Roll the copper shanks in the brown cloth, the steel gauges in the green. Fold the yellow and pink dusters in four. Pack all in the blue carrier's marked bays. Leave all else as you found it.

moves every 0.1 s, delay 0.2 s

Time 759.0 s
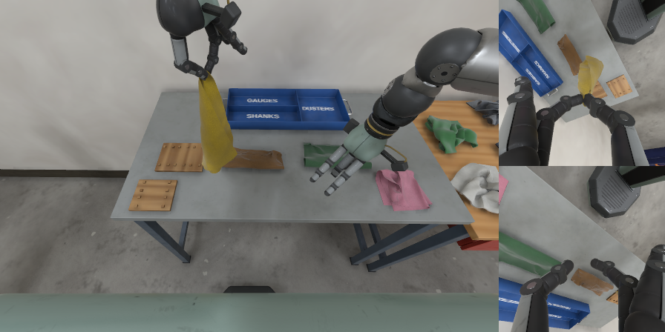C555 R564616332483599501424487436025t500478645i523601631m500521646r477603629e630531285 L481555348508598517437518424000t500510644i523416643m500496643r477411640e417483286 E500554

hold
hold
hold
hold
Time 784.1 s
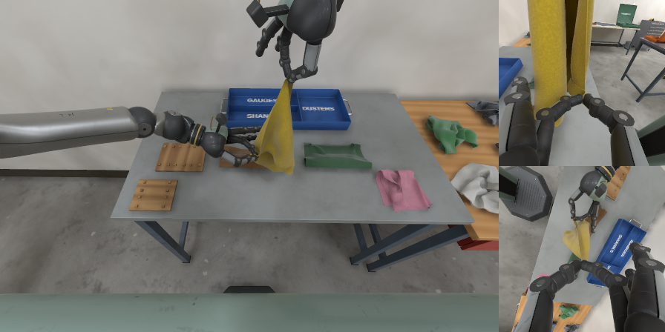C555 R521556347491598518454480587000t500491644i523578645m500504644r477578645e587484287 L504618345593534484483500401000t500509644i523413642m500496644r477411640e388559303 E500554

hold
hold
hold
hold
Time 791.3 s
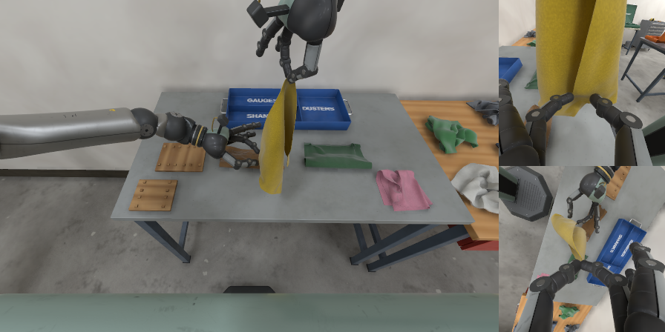C555 R521556346491598518455480587000t500491644i523578645m500504644r477578645e587484287 L505619345593534484483500401024t500521645i523397629m500480647r477398629e388560303 E500554

hold
hold
hold
hold
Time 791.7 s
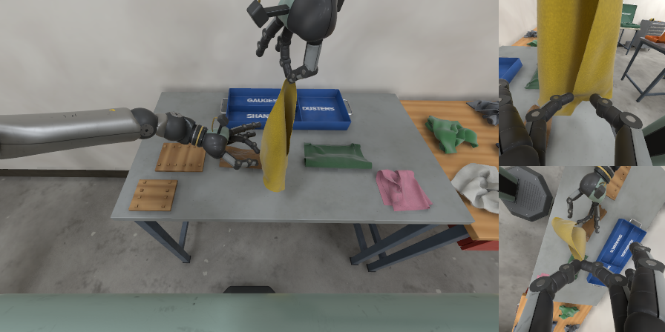C555 R521556346491598518455480587000t500491644i523578645m500504644r477578645e587484287 L505619345593534484483500401024t500521645i523397629m500480647r477398629e388560303 E500554

hold
hold
hold
hold
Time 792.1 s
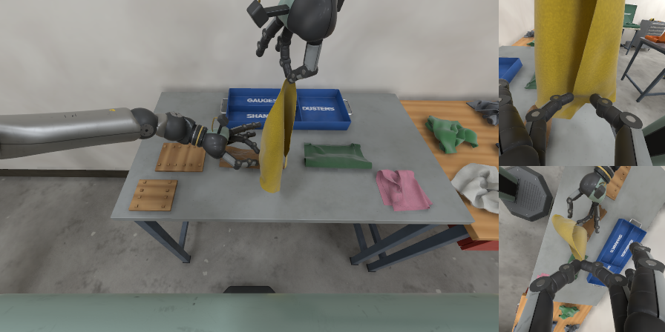C555 R521556346491598518455480587000t500491644i523578645m500504644r477578645e587484287 L505619345593534484483500401024t500521645i523397629m500480647r477398629e388560303 E500554

hold
hold
hold
hold
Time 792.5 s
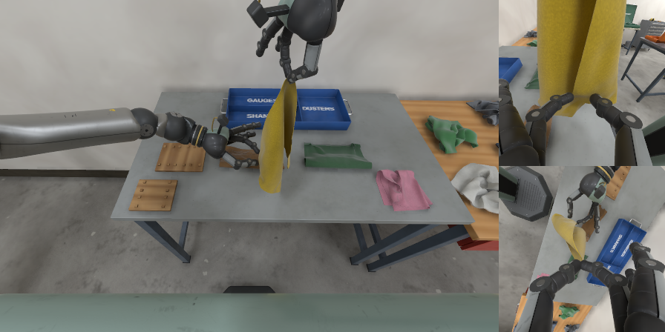C555 R521556346491598518455480587000t500491644i523578645m500504644r477578645e587484287 L505619345593534484483500401024t500521645i523397629m500480647r477398629e388560303 E500554

hold
hold
hold
hold
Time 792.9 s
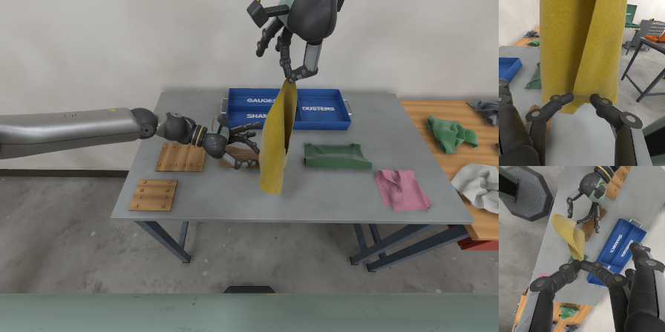C555 R521556346491598518455480587000t500491644i523578645m500504644r477578645e587484287 L505619345593534484483500401024t500521645i523397629m500480647r477398629e388560303 E500554

hold
hold
hold
hold
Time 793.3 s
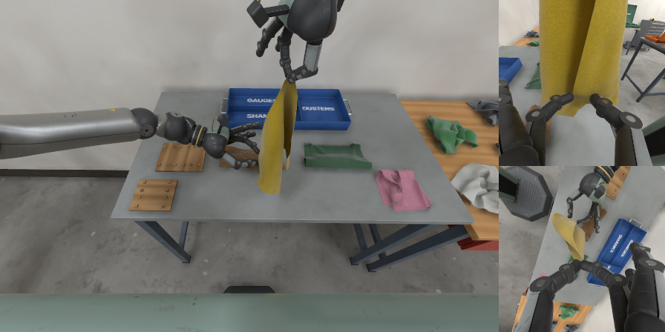C555 R521556346491598518455480587000t500491644i523578645m500504644r477578645e587484287 L505619345593534484483500401024t500521645i523397629m500480647r477398629e388560303 E500554

hold
hold
hold
hold
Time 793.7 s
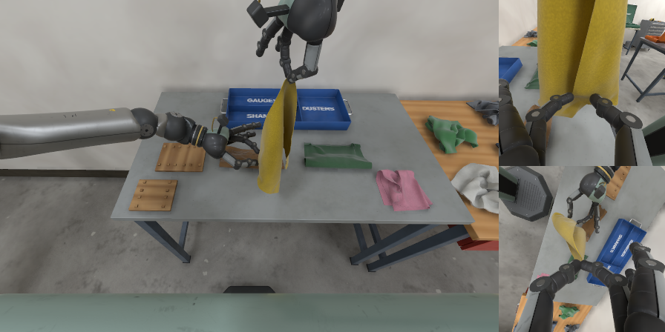C555 R521556346491598518455480587000t500491644i523578645m500504644r477578645e587484287 L505619345593534484483500401024t500521645i523397629m500480647r477398629e388560303 E500554

hold
hold
hold
hold
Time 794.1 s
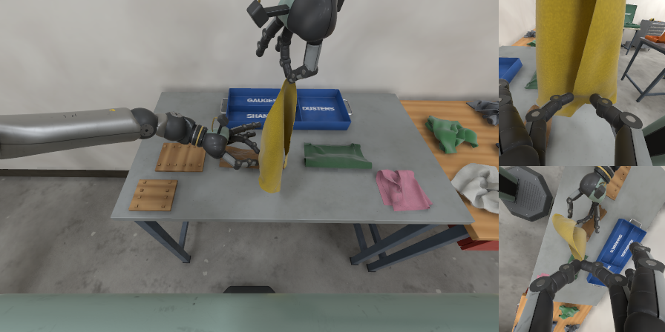C555 R521556346491598518455480587000t500491644i523578645m500504644r477578645e587484287 L505619345593534484483500401024t500521645i523397629m500480647r477398629e388560303 E500554

hold
hold
hold
hold
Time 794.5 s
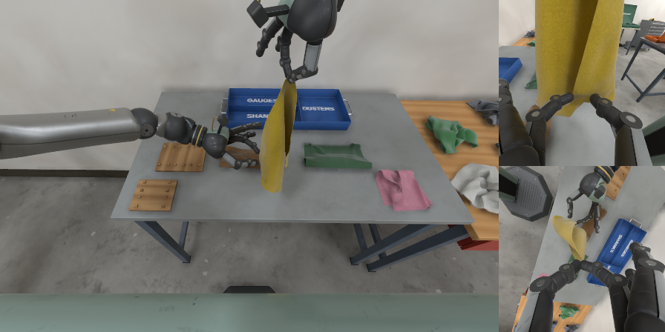C555 R521556346491598518455480587000t500491644i523578645m500504644r477578645e587484287 L505619345593534484483500401024t500521645i523397629m500480647r477398629e388560303 E500554

hold
hold
hold
hold
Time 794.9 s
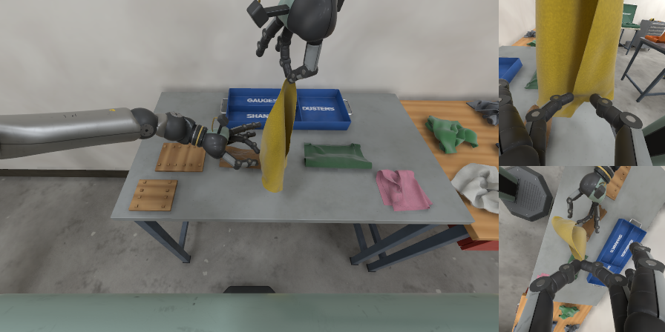C555 R521556346491598518455480587000t500491644i523578645m500504644r477578645e587484287 L505619345593534484483500401024t500521645i523397629m500480647r477398629e388560303 E500554

hold
hold
hold
hold
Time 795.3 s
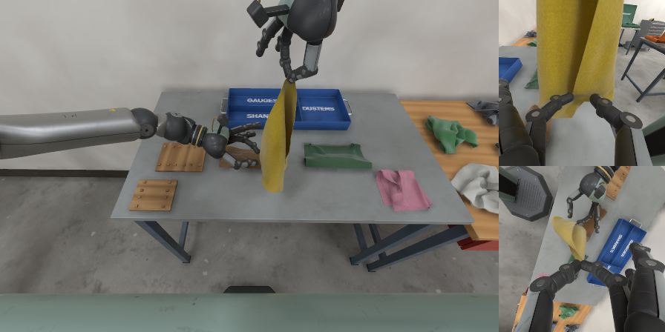C555 R521556346491598518455480587000t500491644i523578645m500504644r477578645e587484287 L505619345593534484483500401024t500521645i523397629m500480647r477398629e388560303 E500554

hold
hold
hold
hold
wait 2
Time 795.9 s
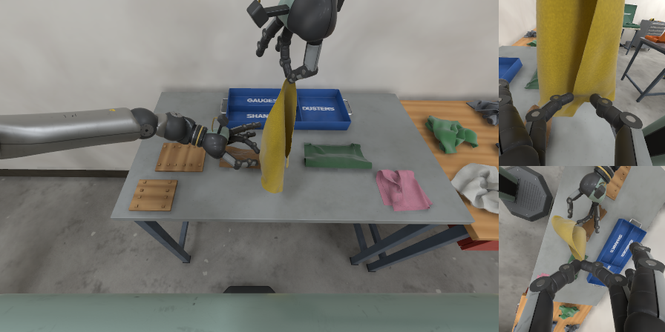C555 R521556346491598518455480587000t500491644i523578645m500504644r477578645e587484287 L505619345593534484483500401024t500521645i523397629m500480647r477398629e388560303 E500554

hold
hold
hold
hold
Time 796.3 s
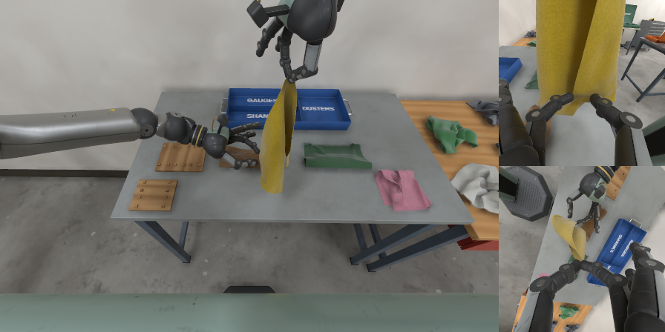C555 R521556346491598518455480587000t500491644i523578645m500504644r477578645e587484287 L505619345593534484483500401024t500521645i523397629m500480647r477398629e388560303 E500554

hold
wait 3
R501499499500498499500 L500499499
R501499499500496499500 L499499498
R500499499501493499500 L496498498
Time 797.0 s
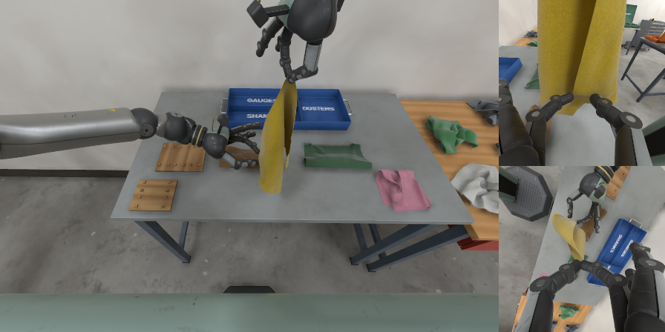C555 R521556346491598517454480587000t500491644i523578645m500504644r477578645e587484287 L505619345593534484483500401024t500521645i523397629m500480647r477398629e388560303 E500554

R500499498501490499500 L495498497
R501498498501487498500 L494499496
R501498499501485497500 L493499496
R500498499501483497500 L492498496
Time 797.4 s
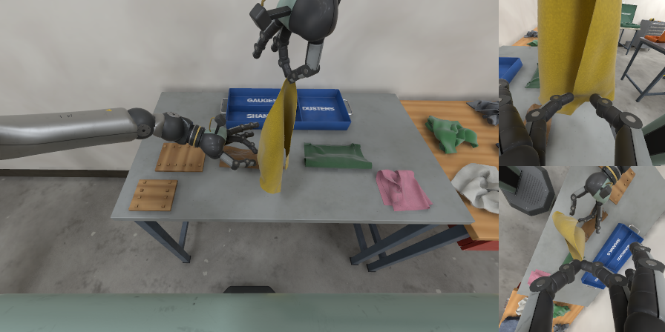C555 R521555346491598517443481580000t500491644i523578645m500504644r477578645e587484286 L503619345593534484483500401024t500521645i523397629m500480647r477398629e387559302 E500554

R500498499502483497500e496495496 L492498496
R501498498502482497500 L492498496
R501498498501482497500 L492498495
R501498498501483497500 L492499496
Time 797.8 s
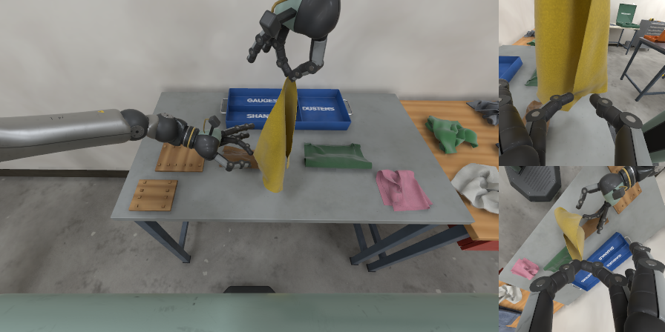C555 R521555347492598518424482563000t500491644i523578645m500504644r477578645e586482285 L500618344593534484483500401024t500521645i523397629m500480647r477398629e385559300 E500554

R501499499501485497500 L493499497
R501499499501486498500 L494499497e499495500
R501498499501488498500 L495499497e499497500
R501498498501492499500 L497499497e499499499
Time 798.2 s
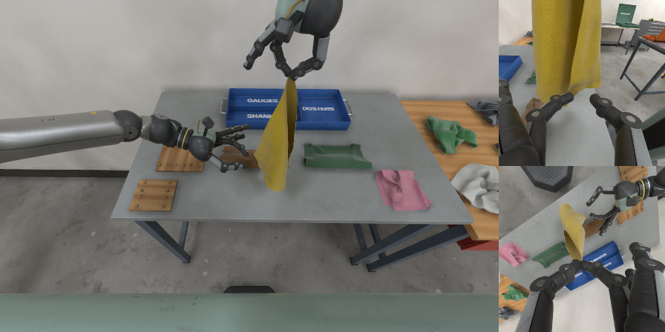C555 R521555347492598517410485541000t500491644i523578645m500504644r477578645e585481284 L496618342593534484483500401024t500521645i523397629m500480647r477398629e382558298 E500554

R501499498501495499500 L498499497
hold
hold
hold
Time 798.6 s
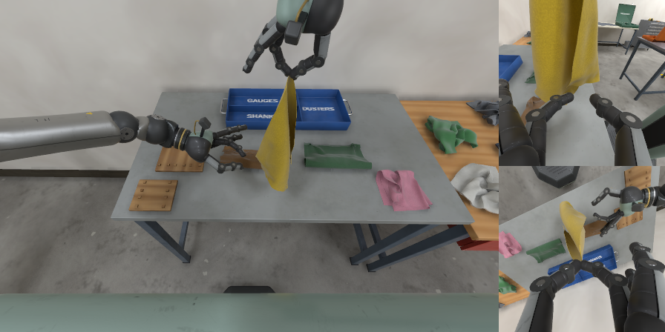C555 R521554346492598517406487530000t500491644i523578645m500504644r477578645e585480283 L494618342593534484483500401024t500521645i523397629m500480647r477398629e381557297 E500554

hold
hold
hold
hold
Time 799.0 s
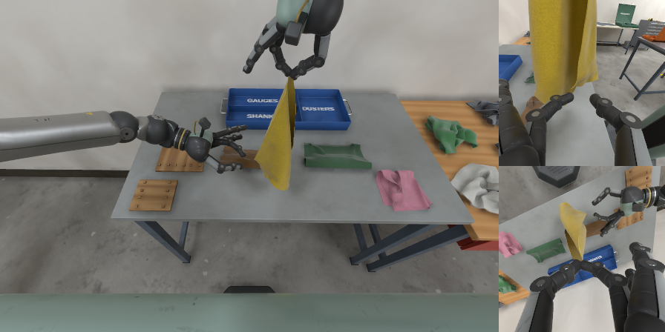C555 R521555346492598517406487530000t500491644i523578645m500504644r477578645e585480283 L494618342593534484483500401024t500521645i523397629m500480647r477398629e381557297 E500554

hold
hold
hold
hold
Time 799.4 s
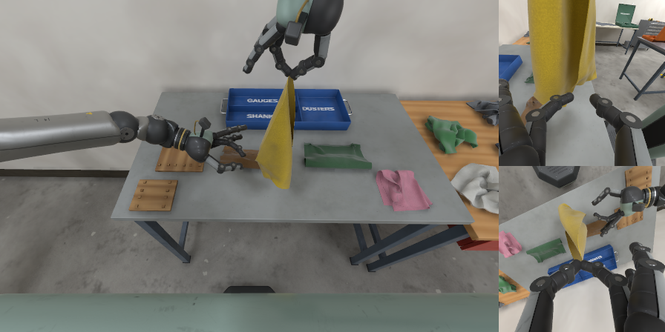C555 R521554346492598517406487530000t500491644i523578645m500504644r477578645e585480283 L494618342593534484483500401024t500521645i523397629m500480647r477398629e381557297 E500554

hold
hold
hold
hold
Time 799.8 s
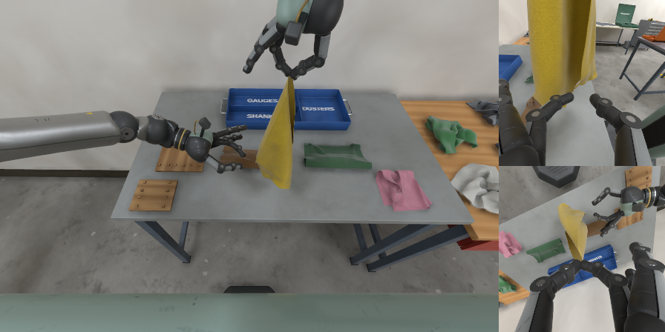C555 R521555346492598517406487530000t500491644i523578645m500504644r477578645e585480283 L494618342593534484483500401024t500521645i523397629m500480647r477398629e381557297 E500554

hold
hold
hold
hold
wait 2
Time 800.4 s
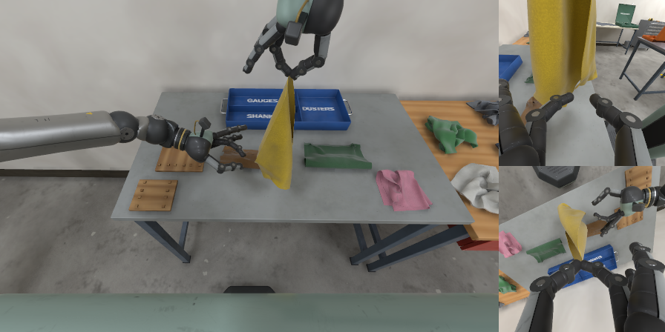C555 R521555346492598517406487530000t500491644i523578645m500504644r477578645e585480283 L494618342593534484483500401024t500521645i523397629m500480647r477398629e381557297 E500554

hold
hold
hold
hold
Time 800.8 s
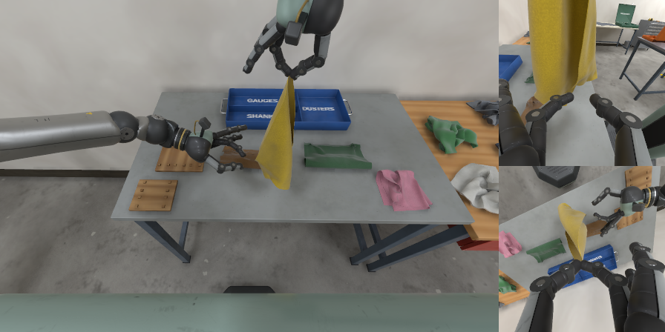C555 R521555346492598517406487530000t500491644i523578645m500504644r477578645e585480283 L494618342593534484483500401024t500521645i523397629m500480647r477398629e381557297 E500554

hold
hold
hold
hold
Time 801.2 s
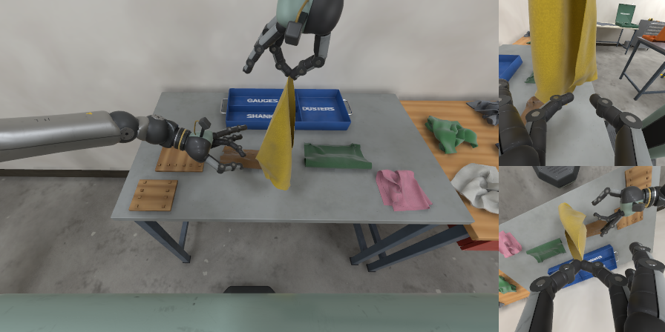C555 R521555346492598517406487530000t500491644i523578645m500504644r477578645e585480283 L494618342593534484483500401024t500521645i523397629m500480647r477398629e381557297 E500554

hold
hold
hold
hold
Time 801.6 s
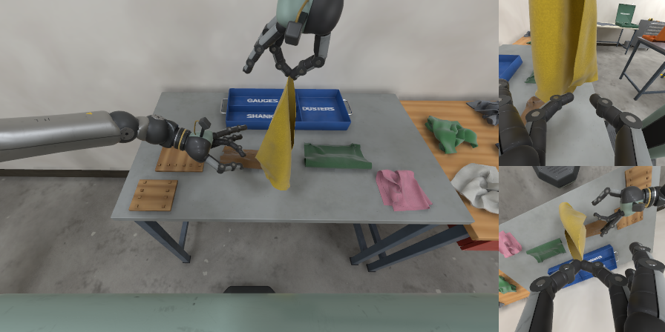C555 R521555346492598517406487530000t500491644i523578645m500504644r477578645e585480283 L494618342593534484483500401024t500521645i523397629m500480647r477398629e381557297 E500554

hold
hold
hold
hold
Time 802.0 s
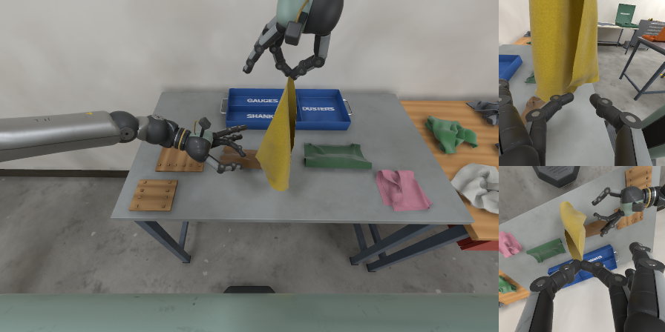C555 R521555346492598517406487530000t500491644i523578645m500504644r477578645e585480283 L494618342593534484483500401024t500521645i523397629m500480647r477398629e381557297 E500554

hold
hold
hold
hold
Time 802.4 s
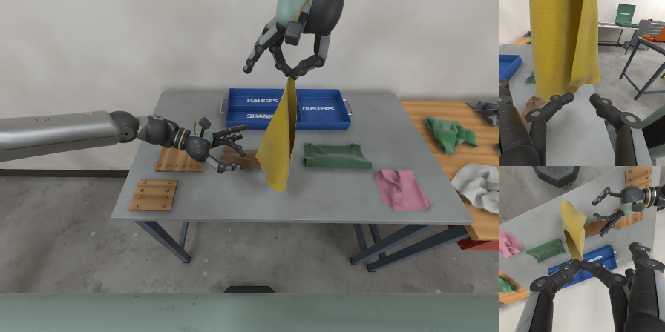C555 R521555346492598517406487530000t500491644i523578645m500504644r477578645e585480283 L494618342593534484483500401024t500521645i523397629m500480647r477398629e381557297 E500554

hold
hold
hold
hold
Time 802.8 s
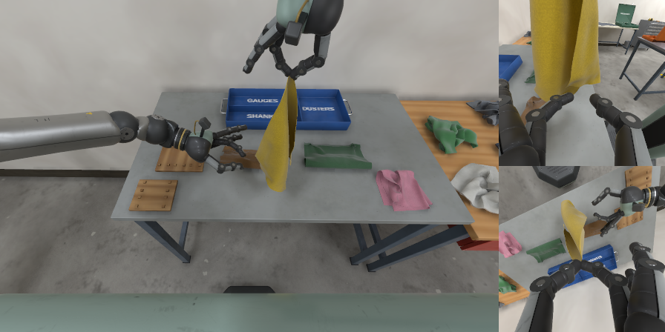C555 R521555346492598517406487530000t500491644i523578645m500504644r477578645e585480283 L494618342593534484483500401024t500521645i523397629m500480647r477398629e381557297 E500554

hold
hold
hold
hold
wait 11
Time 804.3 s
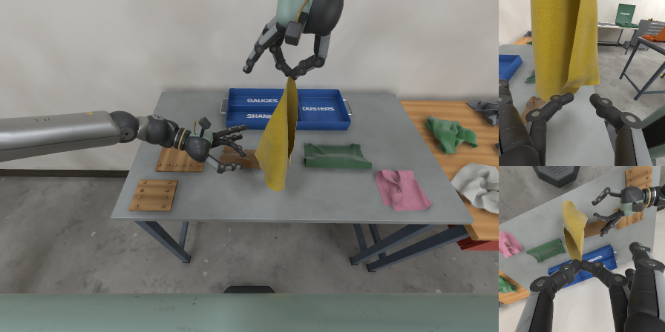C555 R521555346492598517406487530000t500491644i523578645m500504644r477578645e585480283 L494618342593534484483500401024t500521645i523397629m500480647r477398629e381557297 E500554

hold
hold
hold
hold
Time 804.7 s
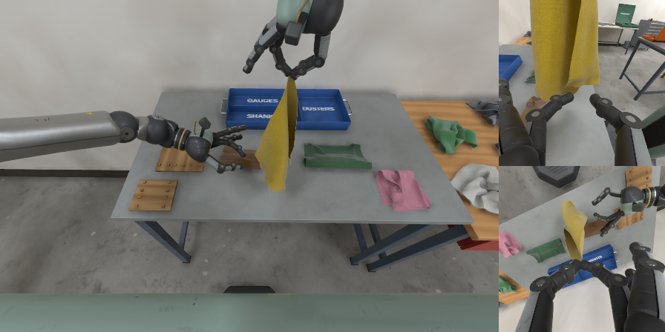C555 R521555346492598517406487530000t500491644i523578645m500504644r477578645e585480283 L494618342593534484483500401024t500521645i523397629m500480647r477398629e381557297 E500554

hold
hold
hold
hold
